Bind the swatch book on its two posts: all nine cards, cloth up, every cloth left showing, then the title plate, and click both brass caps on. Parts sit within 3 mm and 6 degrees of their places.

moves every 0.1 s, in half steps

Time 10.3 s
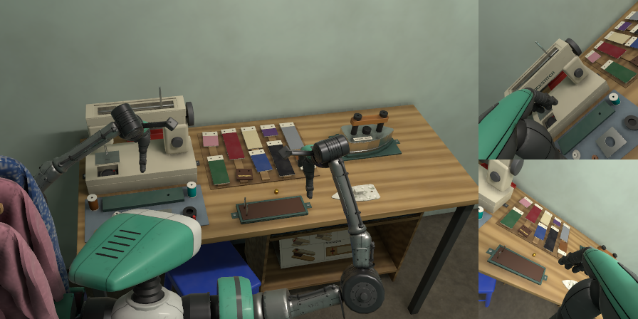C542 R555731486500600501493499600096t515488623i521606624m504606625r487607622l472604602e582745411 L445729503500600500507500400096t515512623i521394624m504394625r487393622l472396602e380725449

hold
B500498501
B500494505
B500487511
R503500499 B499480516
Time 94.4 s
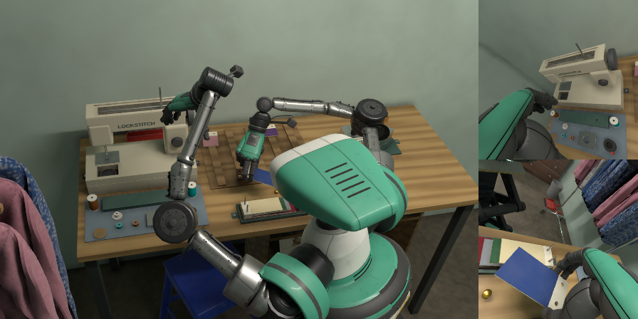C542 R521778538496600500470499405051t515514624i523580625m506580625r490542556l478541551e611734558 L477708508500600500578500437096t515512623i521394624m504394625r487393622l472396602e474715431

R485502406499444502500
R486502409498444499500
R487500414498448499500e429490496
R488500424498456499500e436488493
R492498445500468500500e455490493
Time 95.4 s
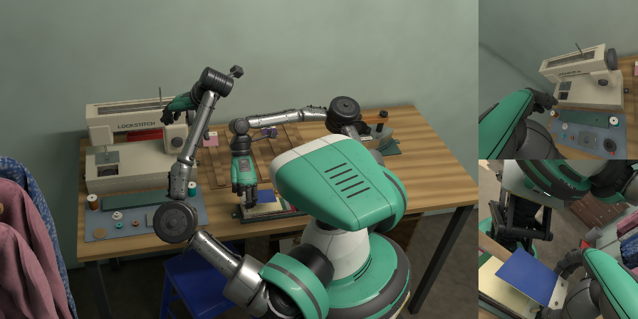C542 R518778513497600497522498403051t515514624i523580625m506580625r490542556l478541551e590731557 L477709508500600500578500437096t515512623i521394624m504394625r487393622l472396602e474715431

R510514511502498497500
R512518515502498497500
R510516514502498497500
R506514509
R501510503
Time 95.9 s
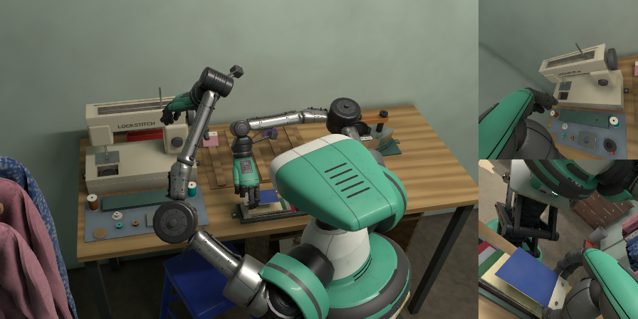C542 R520783516500600499524499403051t515514624i523580625m506580625r490542556l478541551e591733557 L477709508500600500578500437096t515512623i521394624m504394625r487393622l472396602e474715431

R500508500
R500508500
R501510498t500519497i500490499r500501499
R501508498
R500506500
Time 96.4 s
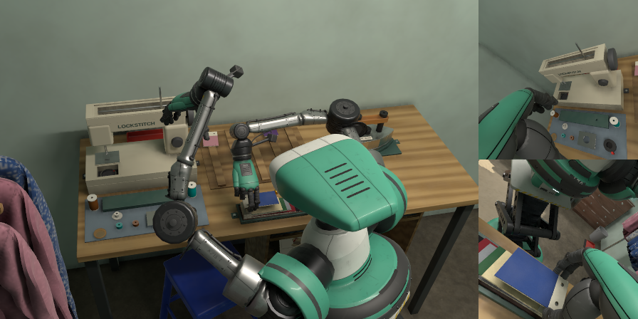C542 R520785516500600499524499403051t514514624i524580625m506580625r490543556l478541551e591734557 L477709508500600500578500437096t515512623i521394624m504394625r487393622l472396602e474715431

R500506500
hold
hold
hold
R501506498
R501514498500498500500
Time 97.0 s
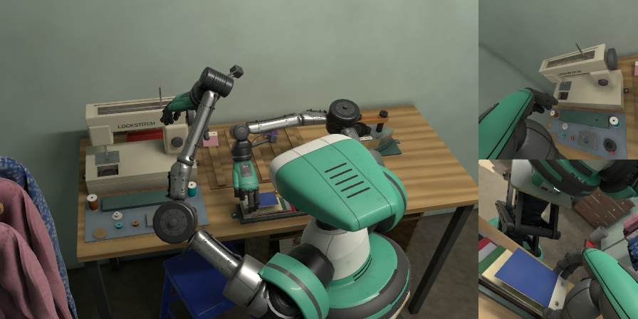C542 R520786516500600499524499403051t514514624i524580625m506580625r490543556l478541551e591735557 L477709508500600500578500437096t515512623i521394624m504394625r487393622l472396602e474715431

R502522501
R500524500e496504500
R500518500e500500500
R500510500t501515498i499493499m500493499
Rt500505500i500498500m500498500
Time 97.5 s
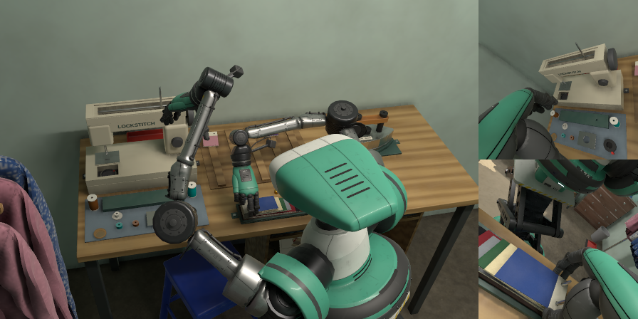C542 R520791516500600498525498403051t514514624i524580625m506580625r490543556l478541551e590736558 L477709508500600500578500437096t515512623i521394624m504394625r487393622l472396602e474715431

R500502500t500499500i500501500m500501500
Rt500499500i500501500m500501500
Rt500498500i500502500m500502500
R501500498t500498500i500502500m500502500
Rt500494500i500505500m500505500r500499501l500499501
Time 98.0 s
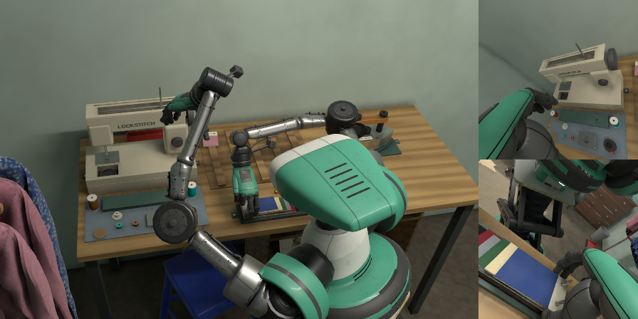C542 R520792516500600499525499403056t514511624i524582625m506583626r490543556l478541551e590736558 L477709508500600500578500437096t515512623i521394624m504394625r487393622l472396602e474715431

Rt501495500i500505500m500505500r500497503l500499504
Rr500498506l500499503
R500498500r500499504l501499506
R500490500r500500503l501499504
R500478500r500500502l501499504
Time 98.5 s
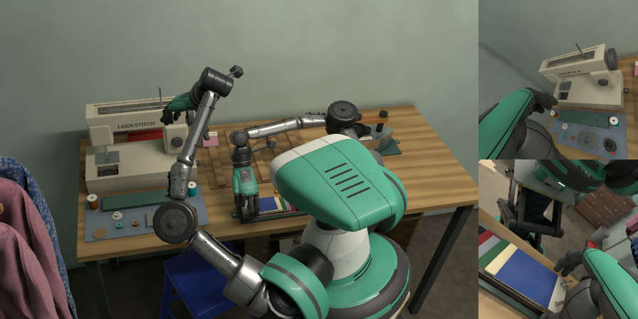C542 R520792516500600499525499403066t515506624i524587625m506587626r490540561l478540557e590736558 L477709508500600500578500437096t515512623i521394624m504394625r487393622l472396602e474715431

R502462501r500500502
R501448503500504500500r500500502
R503446511500512500500r500500502
R504452524502522501500r500500502e528480501
R506468539502536501500t500505500i500498500m500498500r500500501l500500499e546484502
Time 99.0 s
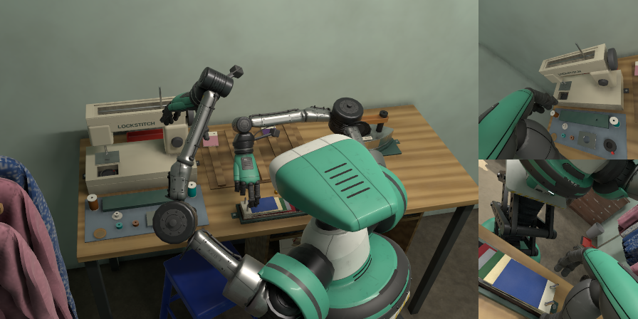C542 R520780517500600499519499402066t515506624i524587625m506587626r490540565l479539559e594732558 L477709508500600500578500437096t515512623i521394624m504394625r487393622l472396602e474715431

R509482550500546500500t500501500i500499500m500499500r500500501l500501500
R512494557500552500500t500504500i500498500m500498500
R512498560500554500500t500499500i499500500m500500499l500500501
R512498560501556503500i500501500
R511498558501556503500t500498500i500501500m500501500
